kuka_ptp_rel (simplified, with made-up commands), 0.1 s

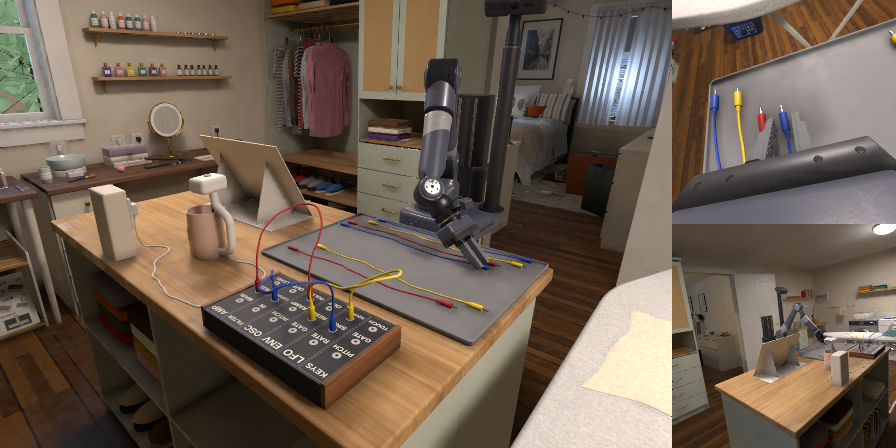R joints -24 43 98 74 43 56, 439 333 21, 1 72 -69, 100 -1 0, 23. Torso joints 459. Base. Camera 1377 697 470, -69 -63 -34, -67 74 -1

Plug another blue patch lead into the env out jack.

; hold
